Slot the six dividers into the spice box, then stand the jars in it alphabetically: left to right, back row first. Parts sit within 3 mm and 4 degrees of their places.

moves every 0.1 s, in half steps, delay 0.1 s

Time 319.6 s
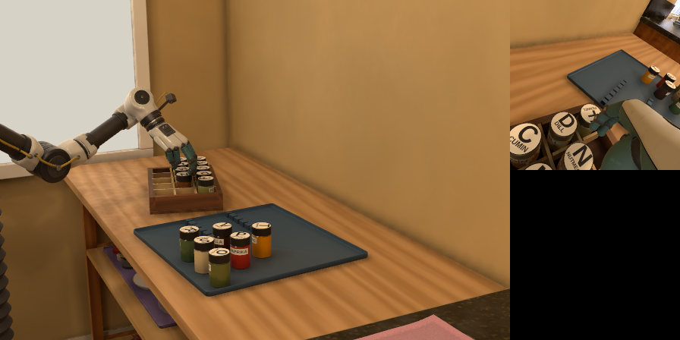C515 R450631739516597518574500433058t515510625i524583625m507584625r490541560l478540554e363619706

R527490379496504504500r500500504l500500502
R526496371494502505500r500500502l500500502
R528496369494502505500r500500502
R528496369494504505500r500500502
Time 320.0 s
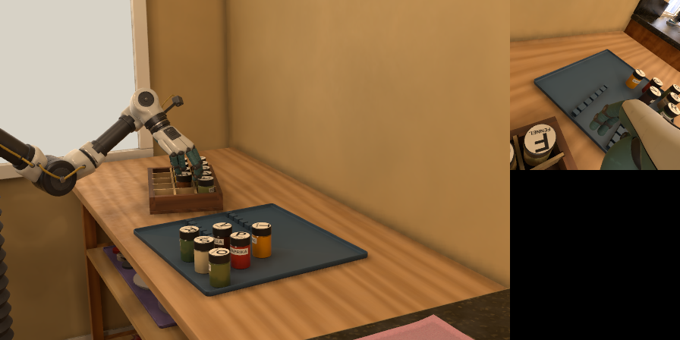C515 R456631713513598515573501432058t515510625i524583625m507584625r490541564l478540557e371626691

R528496369494504505500l501500502
R528496371494504505500r500499501
R528496371494504505500
R528496371494504503500
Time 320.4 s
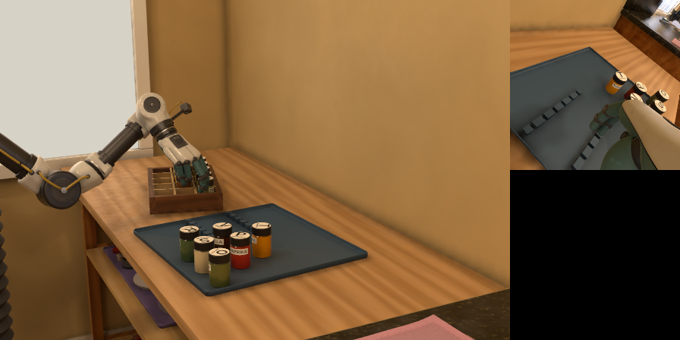C515 R462631686510599511571501430058t515510625i524583625m507584625r490540566l479540559e379627669

R528494371494504503500l500499501
R528494369494504505500
R528494371494504505500
R528496369494504505500
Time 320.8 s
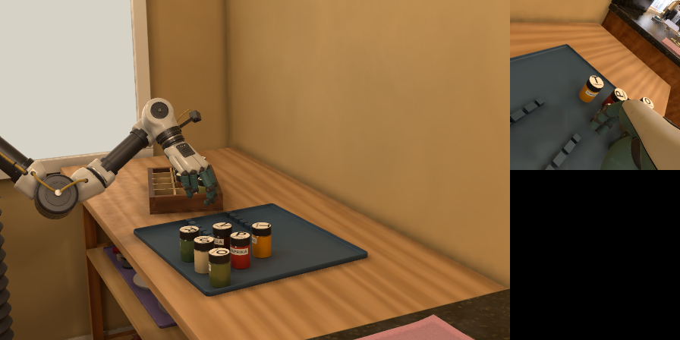C515 R468631660507599507569500428058t515510625i524583625m507584625r490540566l479539560e384623644

R528496369496504504500
R528494369496502504500
R528494371496504502500
R528496371494504503500
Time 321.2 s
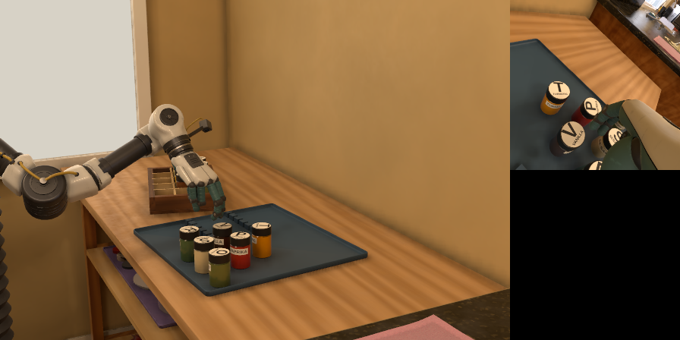C515 R474631633504600505568500426058t515510625i524583625m507584625r490540566l479539560e384611620

R528496371494504505500
R526496373496502504500
R523498381496504502500
R517508408496504502500
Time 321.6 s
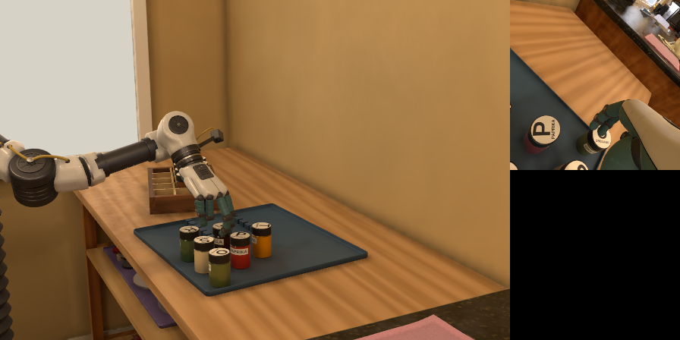C515 R480631608501600502566501425058t515510625i524584625m507584625r490540566l479539560e384599609

R510518439496502502500
R503514472
R499504492
hold
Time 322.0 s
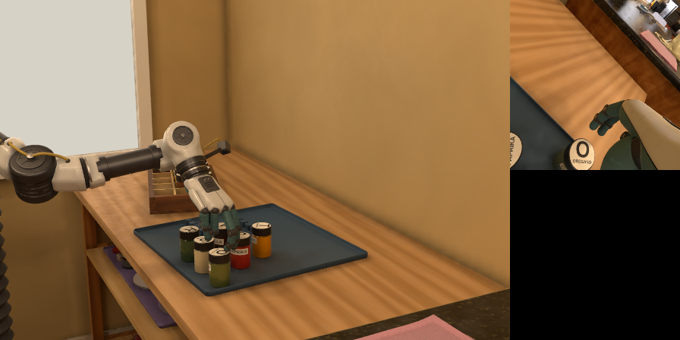C515 R482634599500600500565500424058t515510625i524584625m507584625r490540566l479539560e385599610

hold
hold
hold
R494518503t500506500i500494500m500494500
R494538503t500503500i500498500m500499500
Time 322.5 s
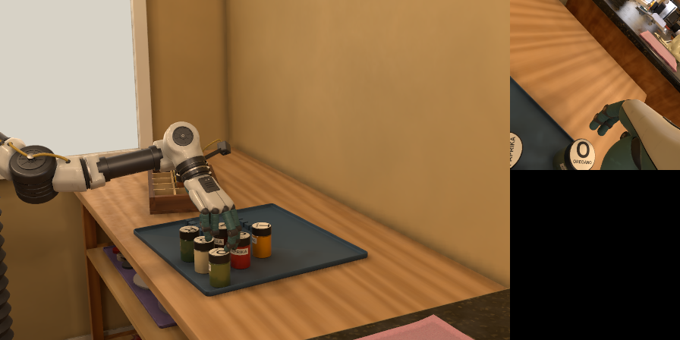C515 R482634599500600500565500424058t515511625i524583625m507583625r490540566l479539560e384600611

R494540503t501514499i499493500m499493499r500501498l500501498
R496520500t500504500i500495500m500495500r499500500l500501500
R496506500t500504500i500495500r500500501
Ri500499500m500500501l500500501
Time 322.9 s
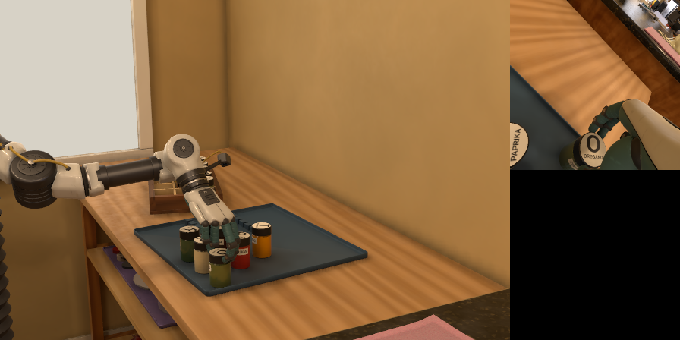C515 R482641600500600500565500424042t515519625i524576626m507577625r490540566l479540560e384603612

Rt501516497i499493499m500494499r500500499l500500499
Rt502529492i499487497m499488496r500500497l501500497
Rt503534488i498483496m499484494
R496492500t503531490m499485495r500500497l501500497
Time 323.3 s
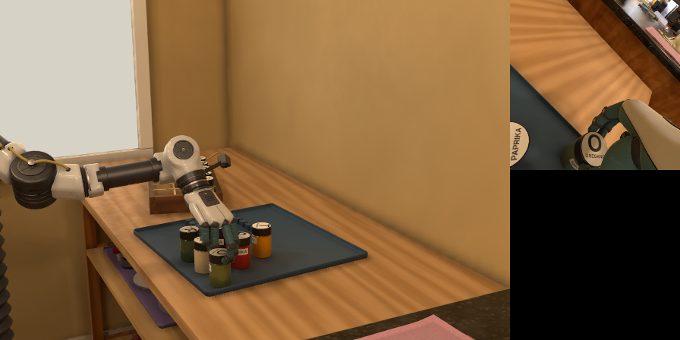C515 R482642600500600500565500424038t515522624i524575625m506576625r490540564l479540557e384603612

R496470500t503531490i498483496m500484495r500500497
R496444500t503529491i499484497m500485496r500500497l500500498
R496414500t503526492i499486497m500487496r500500497l500500498
R495400509t502522494i499488498m500489497r500500497l500500498
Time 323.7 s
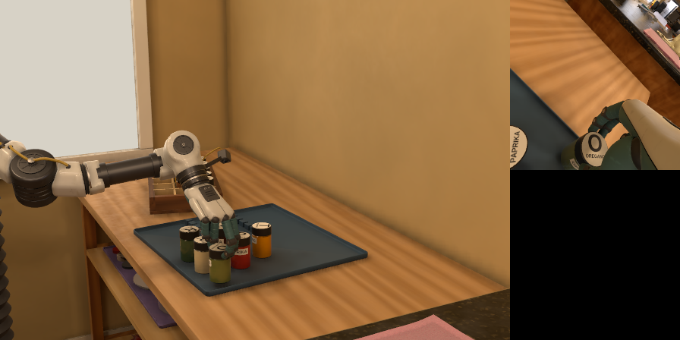C515 R482635600500600500565500424038t515522624i524575625m506576625r490540561l479540555e385599610

R493408537500498500500t502519495i499489498m500490498l500501498
R491430569t502517496i499490499m500491498r500501498l500501498
R488458602500498500500t502516496i499491498l500501498
R487476622500496500500t501515497i499491499m500492498
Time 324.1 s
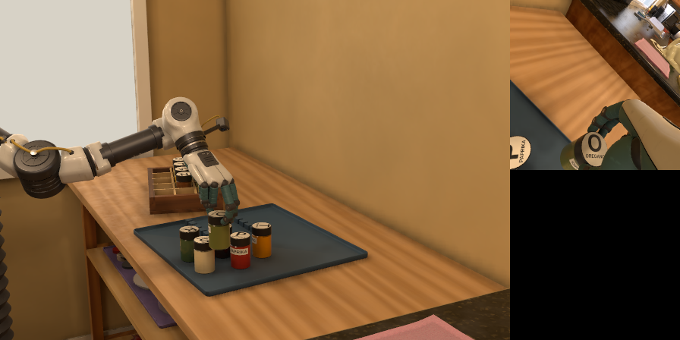C515 R481619609500600500566500425039t515522624i524575626m506576625r490540558l479541552e389600618

R487488634r499501499l500501499
R485494636500496500500t501519496i499490499m500491498
R483496634i498490498r500501499
R480496630500496500500t502519496i498491498r500502499
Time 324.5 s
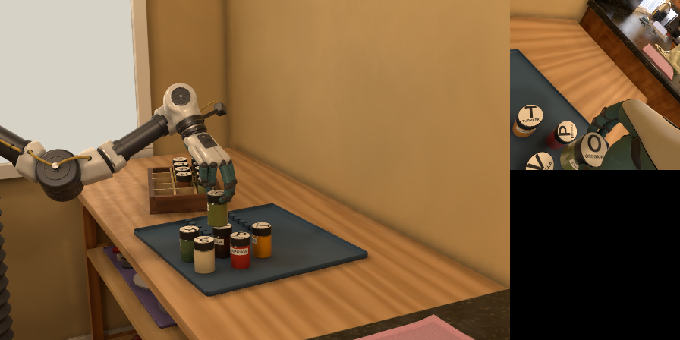C515 R479618636500600500568500426039t515521624i524575626m507576625r490541557l478542551e393609639

R477496633t502517496
R474496631500496500500t502516496i499492498m500492498
R470496631
R468496628500496500500t502518496i499491499
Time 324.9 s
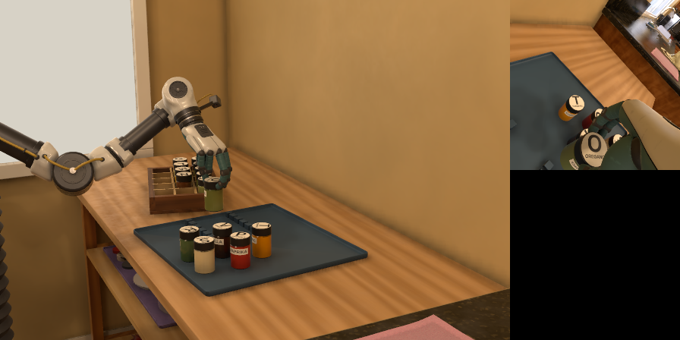C515 R475618662500600500569500428039t516521624i523575625m507575625r490543556l478542551e392613662

R464496630t502521495i499489498m499490497
R460496628500496500500t502523494i499488498m499489497
R458494627500496500500
R456496625
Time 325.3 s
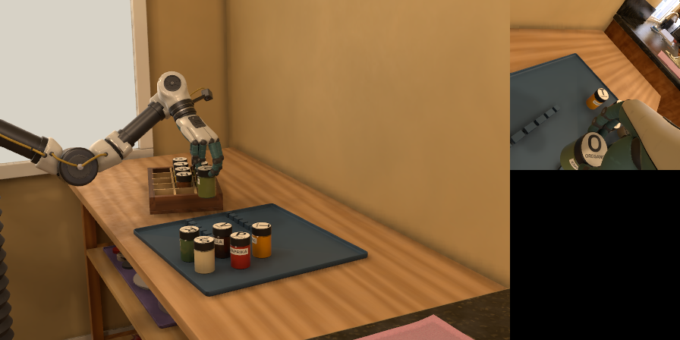C515 R468618688500600500571499430038t516521624i524575625m506575625r490543556l478542551e386613683

R452496625502496500500t501522495m500490497
R449496623
R447496624500496500500t501521495i499489498
R451496617500496500500t502520495i499490498m500491497
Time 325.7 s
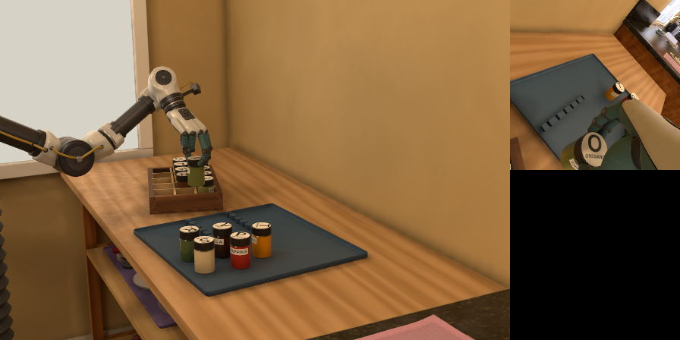C515 R459618714500600500573500431038t515521624i524575625m506575625r490543556l478542551e378610701

R457502597t502519495
R468504569t501518496i499491498m500492498
R481504536
Rt501519495i499490498m500491498
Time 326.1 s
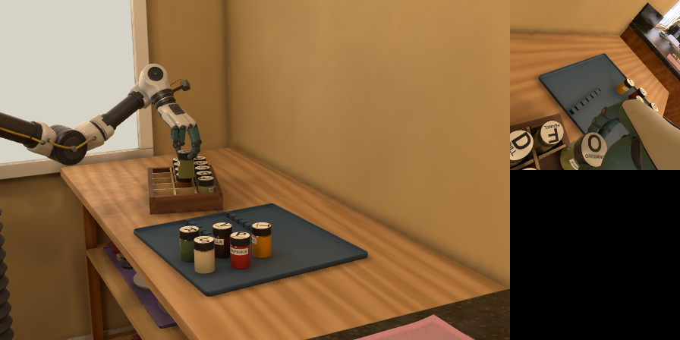C515 R451619732500600500574500432039t515521624i524575625m506575625r490543556l478542551e372606709

Rt501520495
Rt502520495
Rm500490497
R496512500
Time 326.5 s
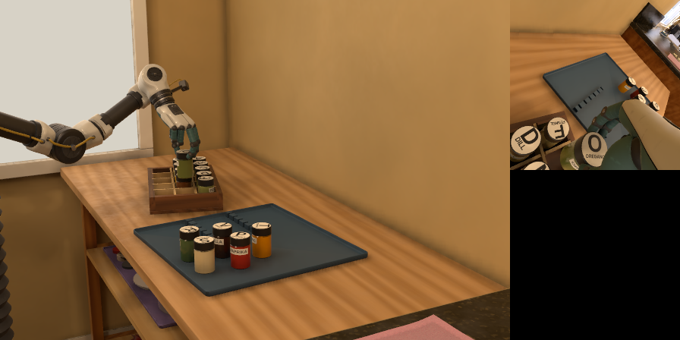C515 R451619732500600500574500432039t515521624i524575625m506576625r490543556l478542551e372606709

R494540501
R494568501
R494582501
R496574500
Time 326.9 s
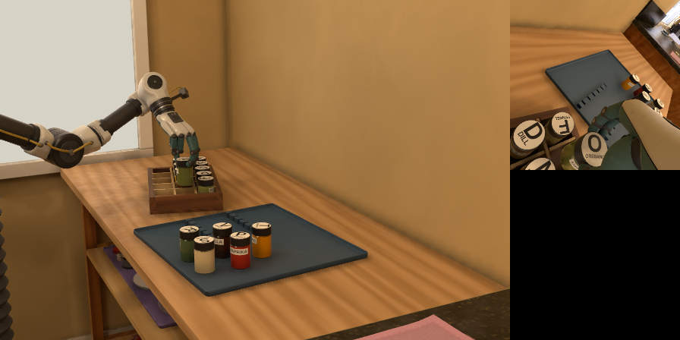C515 R451629732500600500574500432039t515521624i524575625m506575625r490543556l478542551e370612707

R496556500
R498528500
R498510498
hold
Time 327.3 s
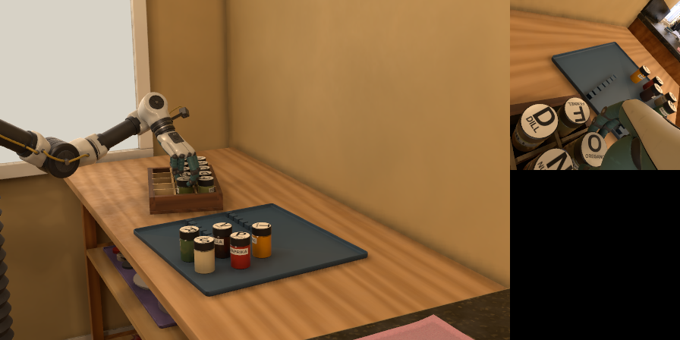C515 R450640732500600500574500432039t515521624i524575625m506575625r490543556l478542551e368615706

hold
Rt502521495i498489498
Rt501516496i499492498m500493498
R496498500500498500500t500506499i500497500m500497500
R496498500500496500500t500499500i500501500m500501500
Rt500497500i500503500m500503500
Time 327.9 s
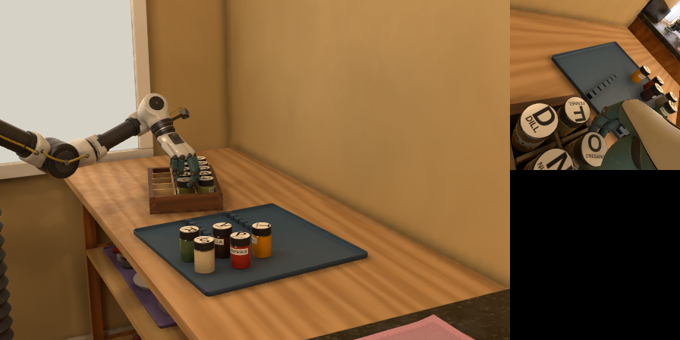C515 R451640732500600500574500433040t516521624i524575625m506576625r490543556l478542551e368616706

R498492500t500495500i500505500m500505500
R498472498500498500500t500489500i500509500m500509500r500498504l501498502
R501450490500494500500t500492500i500506500m500505500r500499504l501497503
R512448461500484500500i500502500m500502500r500498507l500498505
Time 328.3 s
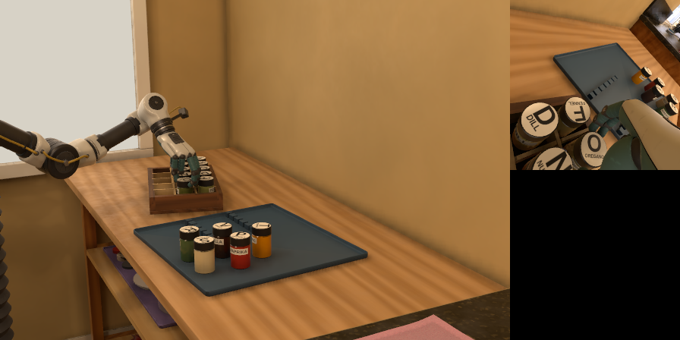C515 R451635732500600500576500435058t516511624i524584625m506584625r490541559l479540553e369615706

R525462427500474500500
R538480396500466500500r500500503l500500503
R543490379500462500500r500500502
R546494373500458498500r500500502l501500502
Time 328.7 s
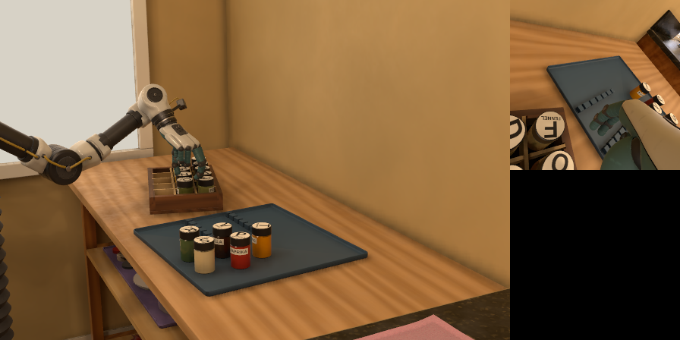C515 R458631713499600500588501453058t515510624i524583625m506584625r490541564l478539557e374622692

R546494369500458498500
R546494371500458500500r500500501l500500502
R546496371500458500500r500500501
R546496371500458500500l500500501
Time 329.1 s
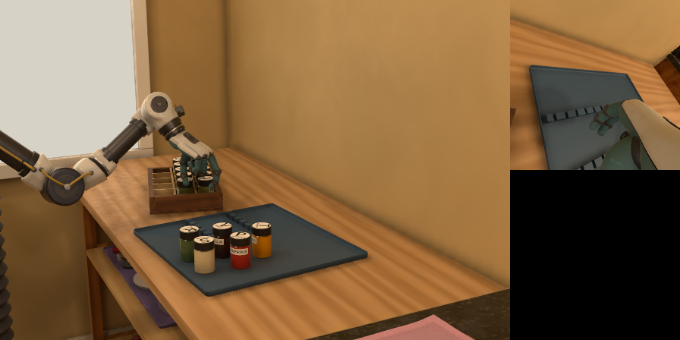C515 R467631690500600500597500477058t515510624i524583625m506584625r490541566l479539559e382625662

R546496371500458498500
R546494373500460500500
R546496373502460500500
R546496373502458500500
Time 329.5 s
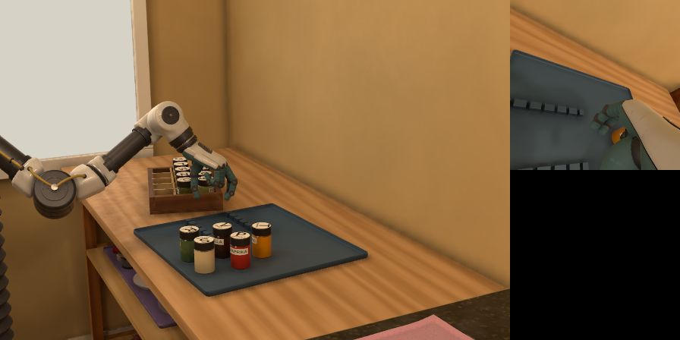C515 R476631664500600499600500506058t515510624i524583625m506584625r490541566l478539560e386614628

R546496373502460500500
R545494379502462498500
R540496392502466498500
R533498404500470498500
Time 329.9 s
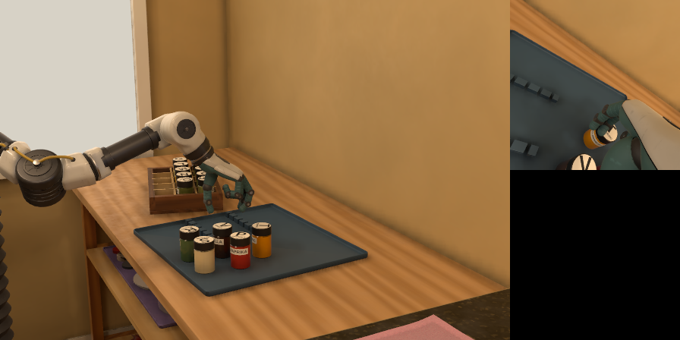C515 R487631637500600500593500536058t515510624i524583625m506584625r490541566l478539560e387599614

R527502421500474500500
R519510442500480500500
R509518467500484498500
R501512486498490498500
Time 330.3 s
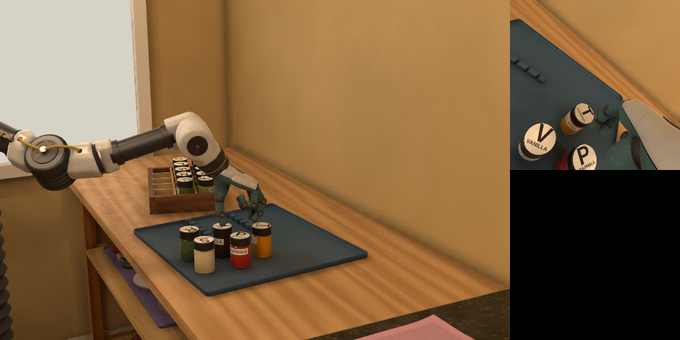C515 R492632625500600501587500548058t515510624i524583625m506584625r490541566l478539560e393594621

R495502494
hold
hold
hold
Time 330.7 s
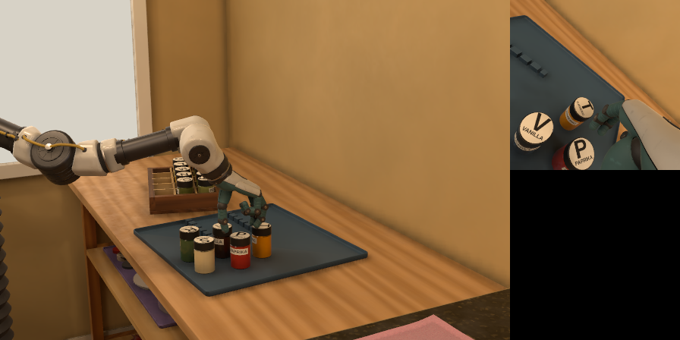C515 R492634623500600500586500551058t515510624i524583625m506584625r490541566l478539560e394594622

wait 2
R492496503
hold
R492494501
hold
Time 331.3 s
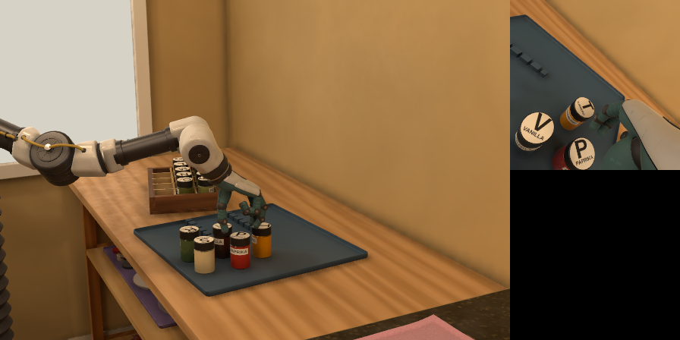C515 R492634624500600500586500551058t515510624i524583625m506584625r490541566l478539560e393594622

hold
hold
R494520503t500512500i500489500m500488500
R492540505t500509500i499496500m500496500r500500499l500500499
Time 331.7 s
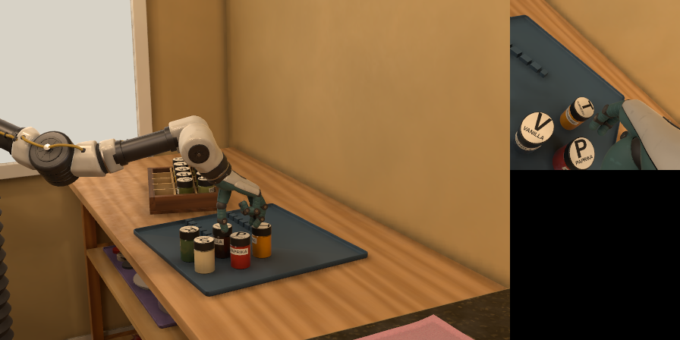C515 R492635624500600500586500551053t515512624i524581626m506581626r490541566l478539560e393594622

R492540505t500503500i500497500m500497500r500499500l501500500
R494520501t499503500i500495500m500495500
Rt500506499i500495499m500495499
R494498501t501521496i499489498m500490497r500500498l500501498
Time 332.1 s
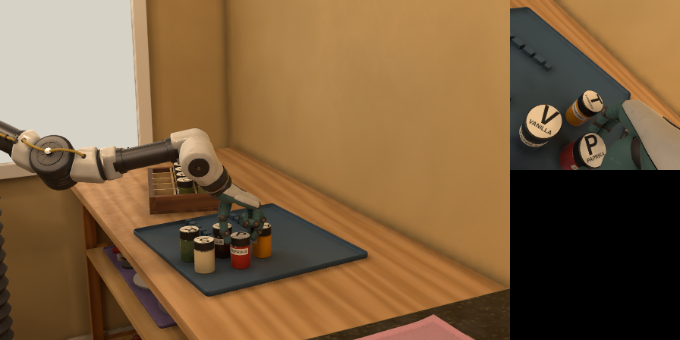C515 R492641624500600500586500551041t515518624i524575625m506575626r490540566l479539559e393596622

Rt503533490i498485496m499485494r500500497l500500497
Rt503534489i498484496m499484494r500500497
Rt503534489i498482496m499483495r500500497l501500498
R494492503t503532490r500500497l501501498
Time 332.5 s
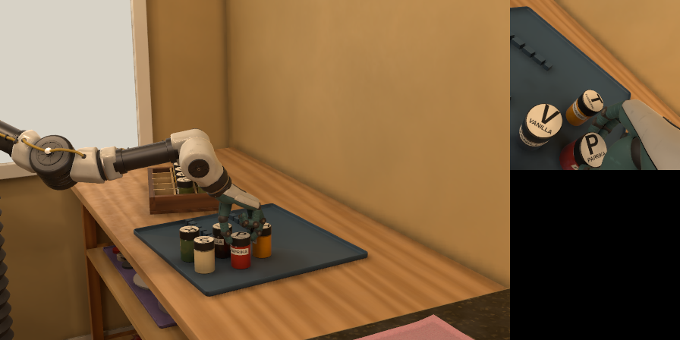C515 R492641624500600500586500551038t515521624i523574625m506574625r490540563l479539556e393596622

R494472503t503529491i499484497m500485496r500500497l501501498
R494446501t502525493i499487497m500487496r500500497l500500498
R494410499t501521495i499490498m500490497r500500497l500500498
R492392503t501517497i499491499m500492498l500500498
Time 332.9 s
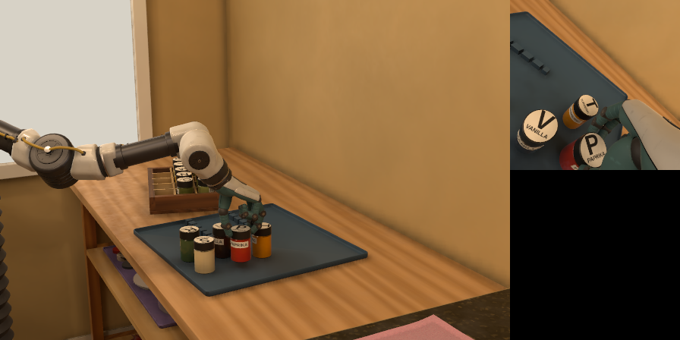C515 R492633624500600500586500551038t515520624i524574625m506574625r490540559l479540554e393594621

R494400517t501514497i499493499m500493498r500501498l500501498
R495430537500496500500t501513498
R497462573500494500500t501512498i499494499m500494499
R498482605500490500500t501514497r499501499l500501499
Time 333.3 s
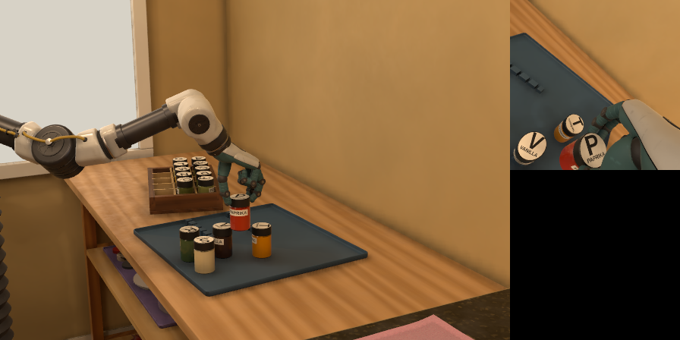C515 R492618631500600500585500553040t515519625i524574625m506574625r491540557l479541552e396591625

R498494625500490500500t501516497i499493499m500493498
R499494633500488500500t501517497i499492499m500492498r499502499
R495494635500488500500t501518496i499491498m500491497
R493494633500488500500
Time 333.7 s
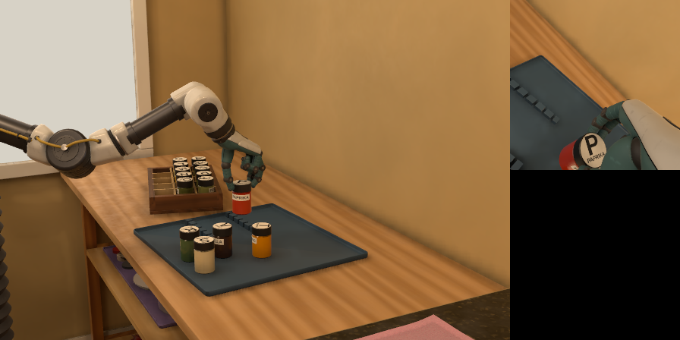C515 R492618657500600500580500560039t515520624i524574626m506574625r490542556l478542551e399596639

R488494632500490500500r500501499
R485496634500490500500
R480496632500488500500t501519495i499491498
R476496631500488500500t502520495
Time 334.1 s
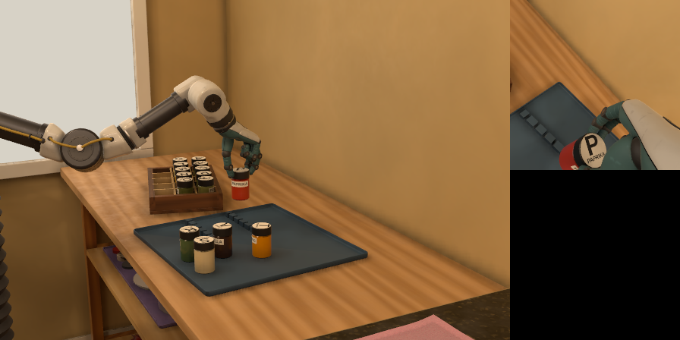C515 R490618684500600500576500565039t515520624i524574625m506574625r490543556l478542551e400598657

R468494630502488500500m500491497
R462496628502488498500t502522495i499489498m500490497
R456494627500488498500m500489497
R451494623500488500500
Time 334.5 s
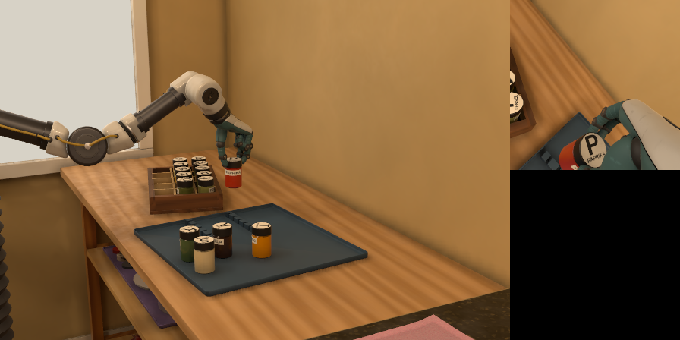C515 R484618710500600500570500572039t515520624i524574625m506574625r490543556l478542551e397599673

R445494622500488500500
R439496620500488500500
R433496615500488500500
R426494613500488500500
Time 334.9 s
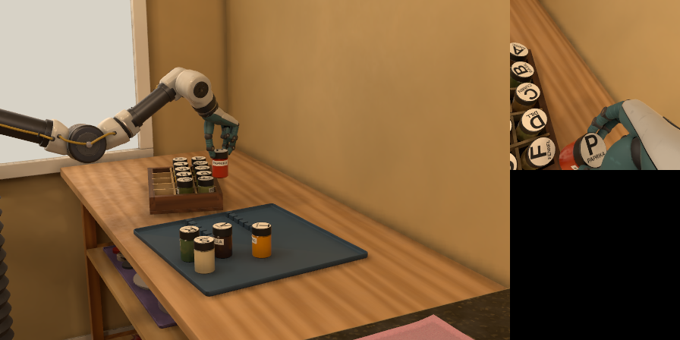C515 R473618734500600500563500577039t515520624i524574625m507574625r490543556l478542551e391601688

R420494610500488500500
R418496606500488500500
R413496603500488500500
R411496599500488500500
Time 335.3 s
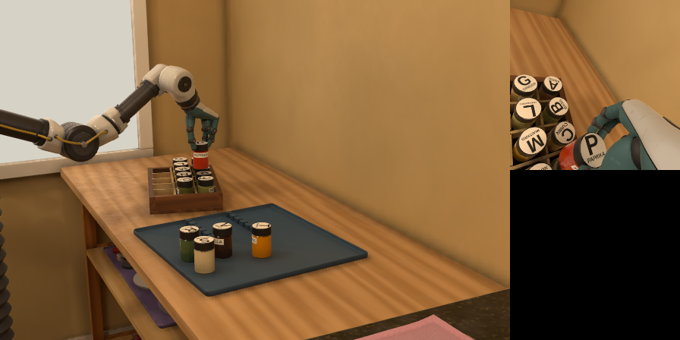C515 R454618759500600500556500583039t515520624i524574625m507574625r490543556l478542551e381603702

R407496599502488500500
R407496597502490500500
R406496593500490500500
R408496589500490500500
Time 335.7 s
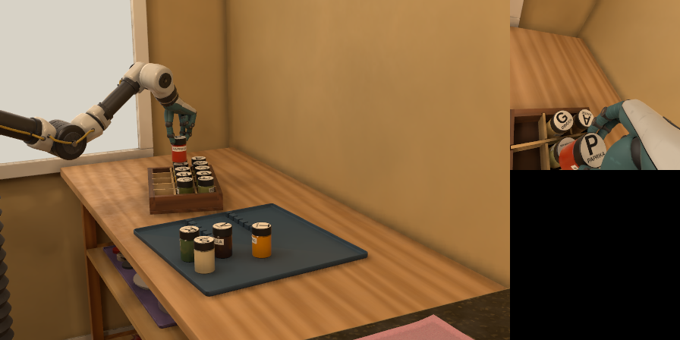C515 R438618776500600500550500586039t515520624i524574625m507574625r490543556l478542551e369604713

R423500574500490500500
R441504554500492500500
R468504527
R487500509
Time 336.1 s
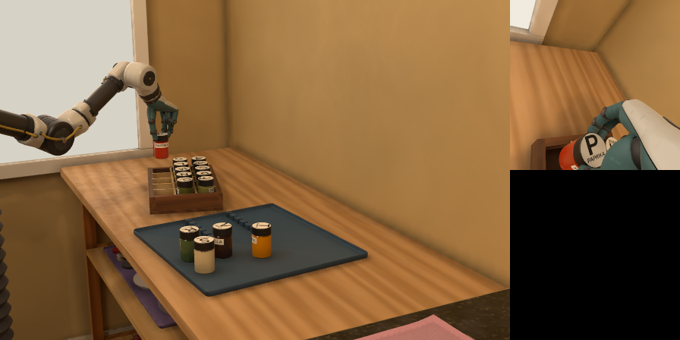C515 R426619788500600500546500589039t515520624i524574625m507574625r490543556l478542551e361603720

hold
hold
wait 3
R500496500
hold
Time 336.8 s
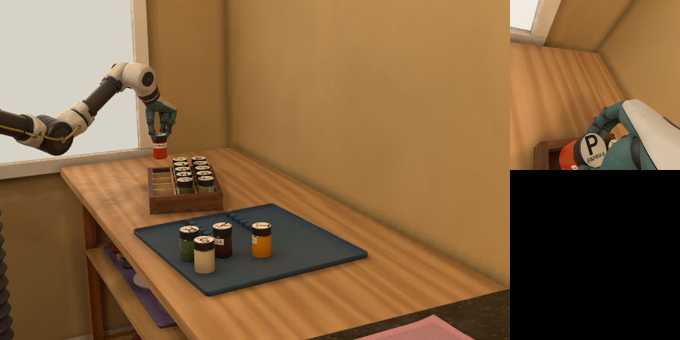C515 R426619788500600500546500589039t515520624i524574625m507574625r490543556l478542551e361603720

hold
hold
R498524498
R496556496
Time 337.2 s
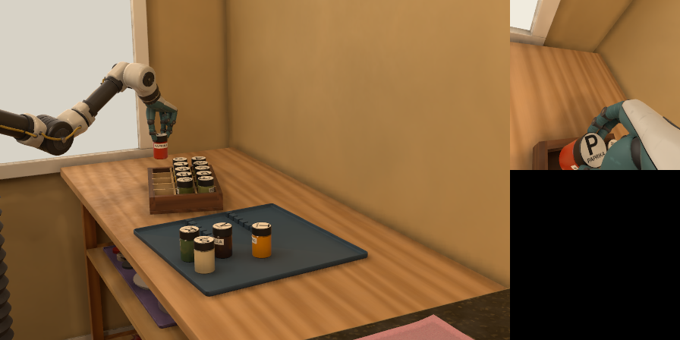C515 R427619788500600500546500589039t515520624i524574625m507574625r490543556l478542551e361603719

R496582496
R498580500
R498564500
R496542498
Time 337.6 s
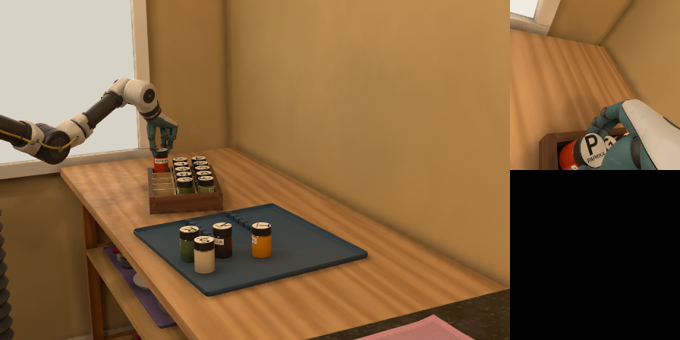C515 R427635788500600500546500589039t515520624i524574625m507574625r490543556l478542551e359610717

R496518498
hold
hold
Rt501511498i499495499m500495499
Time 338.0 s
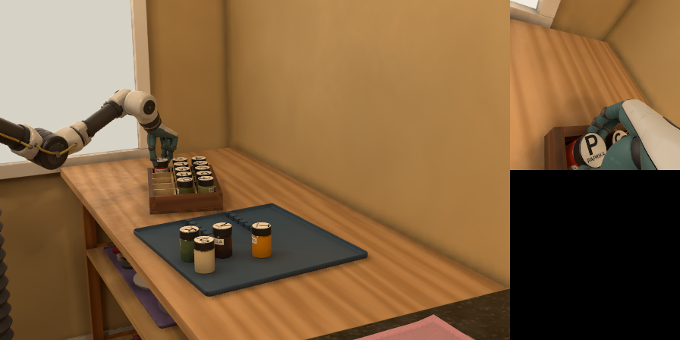C515 R426639787500600500546500589039t515520624i524574625m507574625r490543556l478542551e358611716

R498498500500498500500t500501500i500499500m500499500
R498496500t500498500i500502500m500502500
R498492500t500496500i500504500m500504500
R500472496500502500500t500492500i500510500m500509500r500499502l500499501
R503450488500506500500t500492500i500508500r500498506l501497503
